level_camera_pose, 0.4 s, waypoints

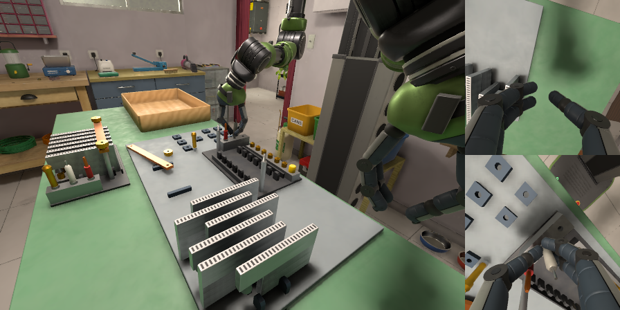R 8 269 673, 7 100 -4, 99 -7 -13, 0, tips 0 -7 144, 12 7 146, -12 12 146. L 205 169 202, 0 100 0, 66 0 -75, 16, tips 0 17 145, 12 -16 146, -12 -16 146. Base. Camera 348, 1 47 88, 100 -2 0
R502567418507600496599493487000t500500500i500500500m500500500 L551542300500600500566500425016t500500500i500500500m500500500 B500500500

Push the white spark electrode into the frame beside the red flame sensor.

R502568418t500505498i500496498m500495498
